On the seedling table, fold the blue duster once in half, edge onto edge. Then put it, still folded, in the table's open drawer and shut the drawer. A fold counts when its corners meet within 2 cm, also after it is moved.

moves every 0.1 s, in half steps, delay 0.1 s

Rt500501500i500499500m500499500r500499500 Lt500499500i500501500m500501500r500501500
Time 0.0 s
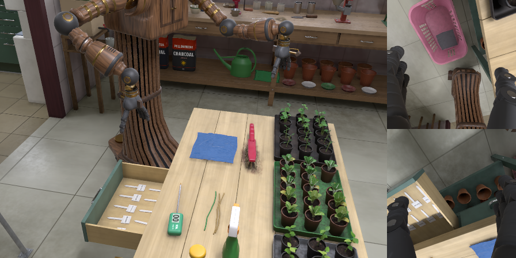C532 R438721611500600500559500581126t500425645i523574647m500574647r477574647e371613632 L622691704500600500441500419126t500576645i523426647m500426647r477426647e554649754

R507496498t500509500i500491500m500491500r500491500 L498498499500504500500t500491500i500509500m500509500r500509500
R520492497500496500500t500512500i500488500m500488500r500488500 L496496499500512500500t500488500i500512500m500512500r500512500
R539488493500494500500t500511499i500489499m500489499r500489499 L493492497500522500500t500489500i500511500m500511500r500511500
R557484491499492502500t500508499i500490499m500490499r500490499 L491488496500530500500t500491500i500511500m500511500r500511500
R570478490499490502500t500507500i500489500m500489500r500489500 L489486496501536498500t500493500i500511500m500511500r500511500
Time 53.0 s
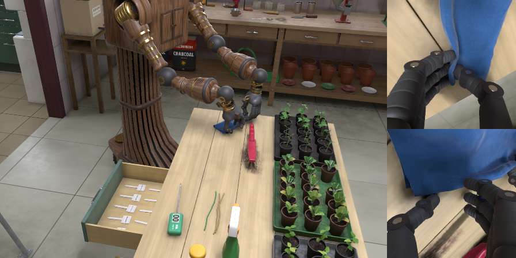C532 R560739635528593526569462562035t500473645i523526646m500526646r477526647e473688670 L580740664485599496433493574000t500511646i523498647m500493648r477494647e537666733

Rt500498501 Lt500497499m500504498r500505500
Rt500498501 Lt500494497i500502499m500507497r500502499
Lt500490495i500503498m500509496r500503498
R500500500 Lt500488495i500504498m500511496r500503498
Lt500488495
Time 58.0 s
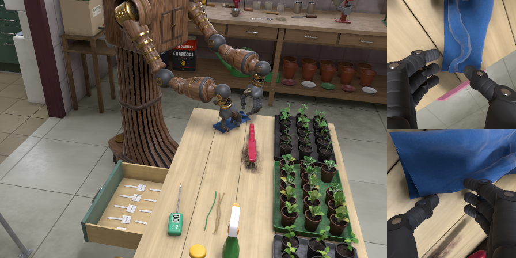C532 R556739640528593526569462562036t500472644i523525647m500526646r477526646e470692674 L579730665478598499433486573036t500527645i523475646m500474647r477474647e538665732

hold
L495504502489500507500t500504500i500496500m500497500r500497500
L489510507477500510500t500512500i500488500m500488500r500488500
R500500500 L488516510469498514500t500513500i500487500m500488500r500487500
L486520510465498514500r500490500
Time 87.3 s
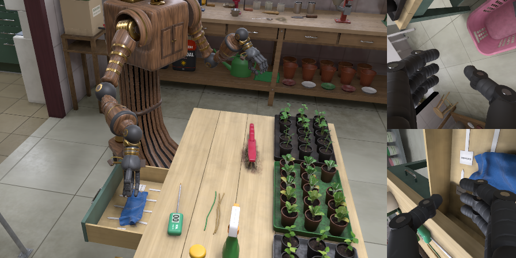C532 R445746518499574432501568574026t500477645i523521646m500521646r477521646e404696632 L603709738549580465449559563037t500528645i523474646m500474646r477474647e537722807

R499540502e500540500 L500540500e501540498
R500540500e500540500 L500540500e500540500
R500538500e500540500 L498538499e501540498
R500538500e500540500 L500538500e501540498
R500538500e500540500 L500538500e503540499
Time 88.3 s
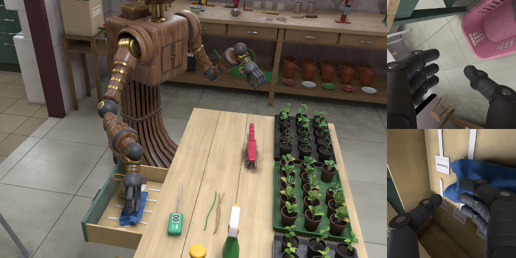C532 R445768518499574432501568574026t500477645i523521646m500521646r477521646e403718632 L603729737549580464449559563037t500528645i523474646m500474646r477474647e538744807

hold
hold
hold
hold
R499508497
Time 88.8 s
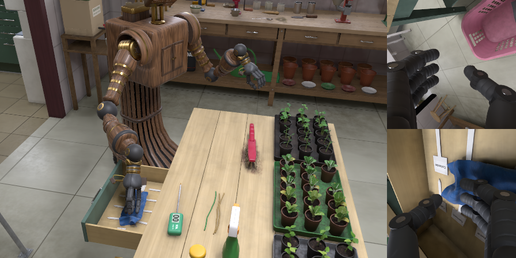C532 R445768518499574432501568574026t500477645i523521646m500521646r477521646e403718632 L603730738549580464449559563037t500528645i523474646m500474646r477474647e538744807

R498516495
R499518491
R498514489
R497506484
R499502480
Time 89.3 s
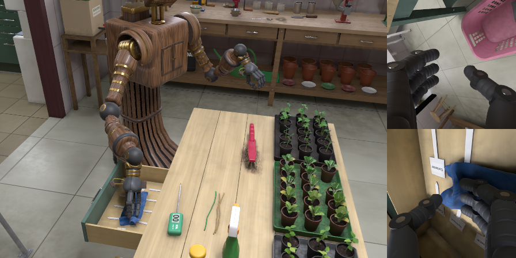C532 R445771516499574433501567574026t500477645i523521646m500521646r477521646e406719631 L603730738549580464449559563037t500528645i523474646m500474646r477474647e538744807

R499500480
R499500480
R497498480
R497498480
R499498480
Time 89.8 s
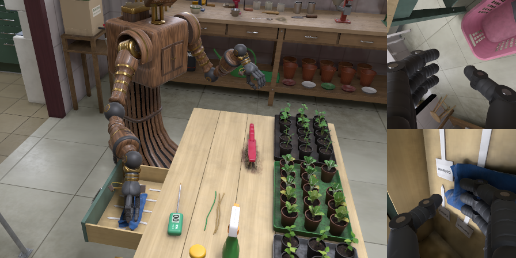C532 R444772511499574433501567574026t500477645i523521646m500521646r477521646e413717629 L603730738549580464449559563037t500528645i523474646m500474646r477474647e538744807

R499500480
R499500480
R498498482
R499492487
R499484491
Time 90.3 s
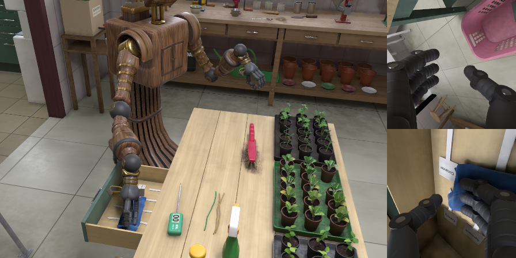C532 R444772505499574433501567574026t500477645i523521646m500521646r477521646e421713625 L603730738549580464449559563037t500528645i523474646m500474646r477474647e538744807

R499476497
R500472504
R502470511
R504468517
R504470519
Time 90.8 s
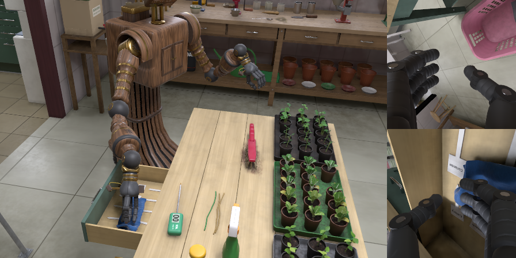C532 R444765506499574432501568574026t500477645i523521646m500521646r477521646e415713626 L603730738549580464449559563037t500528645i523474646m500474646r477474647e538744807

R502476518
R500488511
hold
hold
hold
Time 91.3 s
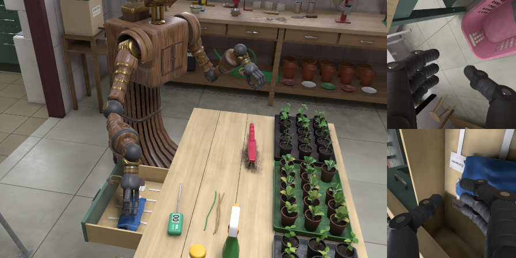C532 R444761508499574432501568574026t500477645i523521646m500521646r477521646e411714627 L603730738549580464449559563037t500528645i523474646m500474646r477474647e538744807

R500498500
R500490500e502492501 L500492500e498492499
R500478500e500478500 L500478500e498478499
R500464500e500464500 L500464500e500464500
R499452502e498458499 L497452501e503458497
R499446502e496456499 L499446502e508456497
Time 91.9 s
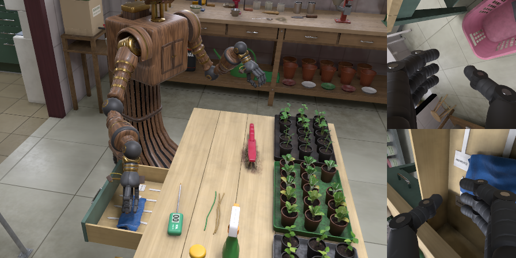C532 R445754508499574432501568574026t500477645i523521646m500521646r477521646e411706626 L603724738549580464449559563037t500528645i523474646m500474646r477474647e539737806

R500454500e498458499 L500454500e505458498
R500462500e503460499 L500462500e500460500
R500460500e500460500 L500462500e500460500
R500460500e500460500 L500460500e500460500
R499460502e500460500 L499460502e500460500
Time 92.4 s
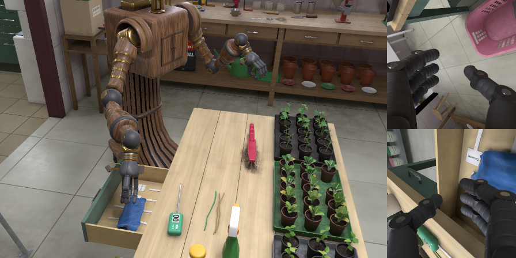C532 R445742508499574432501568574026t500477645i523521646m500521646r477521646e411695626 L603711738549580464449559563037t500528645i523474646m500474646r477474647e539725806

R499460502e500460500 L500460500e500460500
R500464500e502460501 L500464500e497462501
R500474500e506464500 L500474500e490466505
R500488500 L500488500
hold
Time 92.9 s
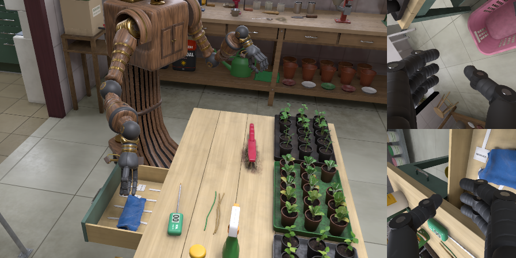C532 R445733508499574432501568574026t500477645i523521646m500521646r477521646e412686627 L603702738549580464449559563037t500528645i523474646m500474646r477474647e538716807

hold
L500496500
hold
hold
R497494490498504499500
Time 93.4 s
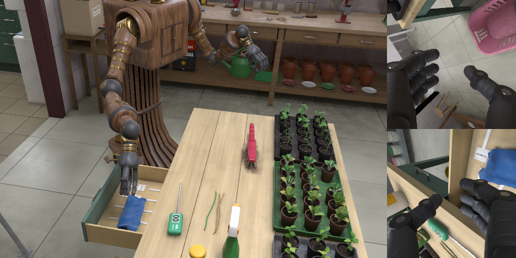C532 R445733508499574432501568574026t500477645i523521646m500521646r477521646e412686627 L603702738549580464449559563037t500528645i523474646m500474646r477474647e538717807

R496494477496508500500
R494492466491512501500
R492488459489516500500
R493490463491514501500
R495492474493510502500
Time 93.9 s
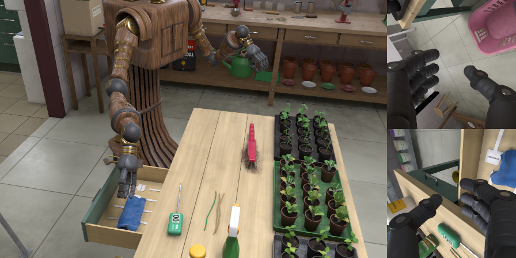C532 R443731501493570429508571570026t500477645i523521646m500521646r477521646e420683624 L603702738549580464449559563037t500528645i523474646m500474646r477474647e538717807

R498496489496506500500
hold
hold
hold
R500504500 L500506500
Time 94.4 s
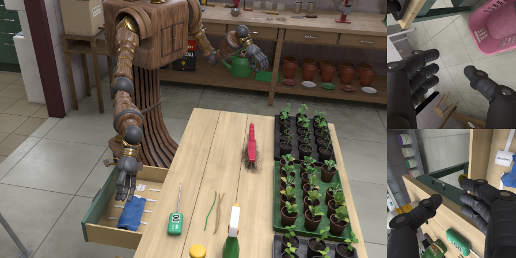C532 R442731498489568427511574567026t500477645i523521646m500521646r477521646e426681622 L603702738549580464449559563037t500528645i523474646m500474646r477474647e538717807

R500516500e503516499 L500518500e500518500
R500530500e500534500 L499530502e503534499
R500542500e500542500 L500540500e502542501
R500548500e504540500 L500548500e495544502
R500548500e506540500 L498550499e493544502
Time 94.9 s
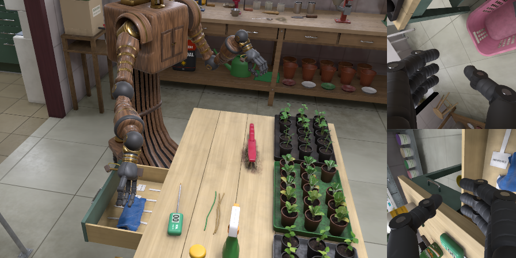C532 R442740498489568427511574567026t500477645i523521646m500521646r477521646e426689622 L603712738549580465449559563037t500528645i523474646m500474646r477474647e537725807

R500542500e503540499 L500542500e498542499
R500540500e502540501 L500540500e500540500
R499538502e500540500 L499536502e502538501
R499536502e500538500 L499536502e502538501
R498536499e500538500 L500536500e501538498
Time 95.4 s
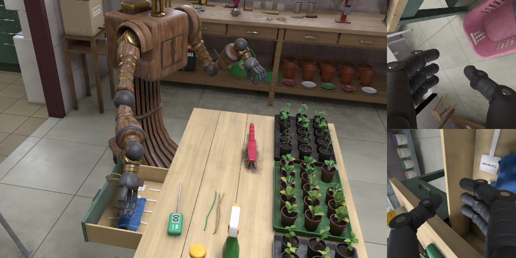C532 R442751498489568427511574567026t500477645i523521646m500521646r477521646e427698622 L603723738549580465449559563037t500528645i523474646m500474646r477474647e537734807

R500538500e503538499 L500538500e501540498
R500538500e500540500 L500538500e500540500
R500538500e500540500 L500538500e500540500
R499538502e500540500 L500538500e501540498
R499532502e498540499 L500532500e505536498
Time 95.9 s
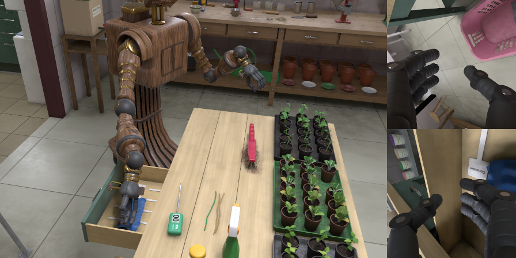C532 R442762498489568427511574567026t500477645i523521646m500521646r477521646e427709622 L603734738549580464449559563037t500528645i523474646m500474646r477474647e537745807

R500520500e494534500 L499520502e510530495
hold
hold
hold
hold
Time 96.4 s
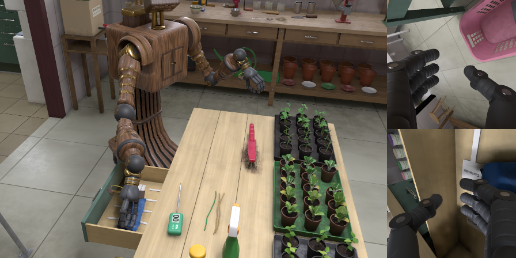C532 R442765498489568427511574567026t500477645i523521646m500521646r477521646e426715622 L603737738549580464449559563037t500528645i523474646m500474646r477474647e538751807

hold
R499510502
R500518504
R502520505
R502518507
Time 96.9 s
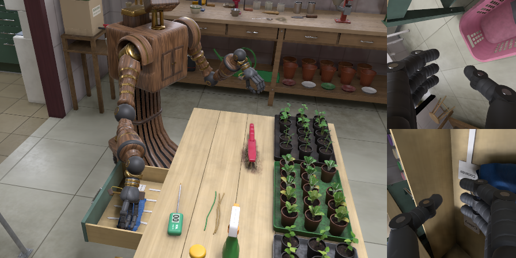C532 R442768498489568427511574567026t500477645i523521646m500521646r477521646e426716622 L603737738549580464449559563037t500528645i523474646m500474646r477474647e538751807

R503516510
R503514510
R501512509
R501510509i500501500
R500508506
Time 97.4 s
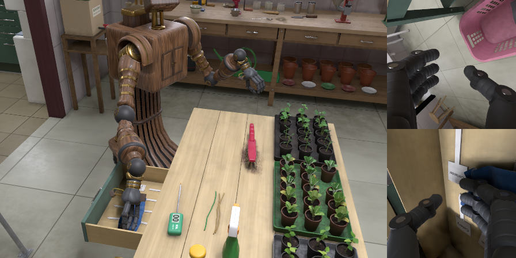C532 R443772500489567427511574567026t500477645i523520646m500521646r477521646e425718624 L603737738549580464449559563037t500528645i523474646m500474646r477474647e538751807

hold
Rr500501501
hold
R499500502m500501500r500502501
R502500507i500502501
R501500513501502503500
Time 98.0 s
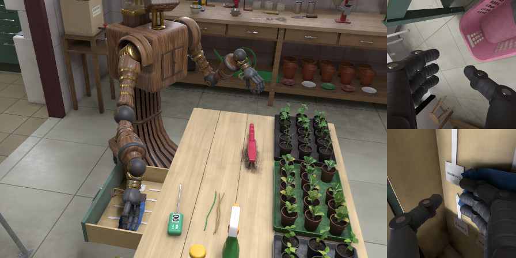C532 R443772501489568427511574567026t500477645i523520646m500520646r477520647e424720625 L603737738549580464449559563037t500528645i523474646m500474646r477474647e538751807

R500500517r500502500
R503500516500500500500
R501492513r500503500
R501484509
R502476505r500501500
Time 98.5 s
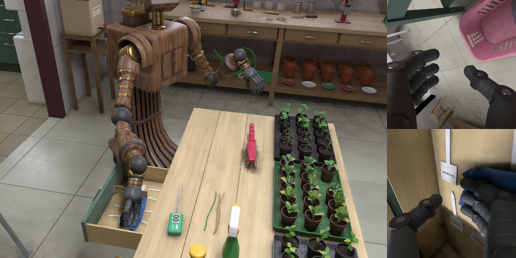C532 R443771505488568428511573567026t500477645i523521647m500521646r477522647e419723627 L603737738549580464449559563037t500528645i523474646m500474646r477474647e538751807

R502472507i500500499r500499500
R502466511
R504466519i500499500
R503470520
R502476518
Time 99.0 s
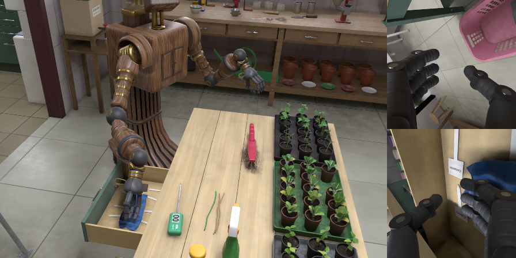C532 R444764508488568427511574567026t500477645i523521646m500521646r477521647e414723627 L603737738549580464449559563037t500528645i523474646m500474646r477474647e538751807

R502486511
hold
hold
hold
R500496500 L500496500
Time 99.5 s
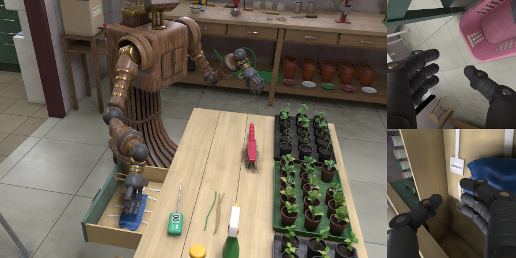C532 R445761511488568428511573567026t500477645i523521647m500521646r477521647e410723628 L603737738549580464449559563037t500528645i523474646m500474646r477474647e538751807

R500488500e502488501 L500488500e499490497
R500474500e502474501 L498474499e499476497
R500462500e500464500 L498462499e500464500
R500452500e498458499 L500454500e505458498
R500448500e498456499 L500450500e507456498
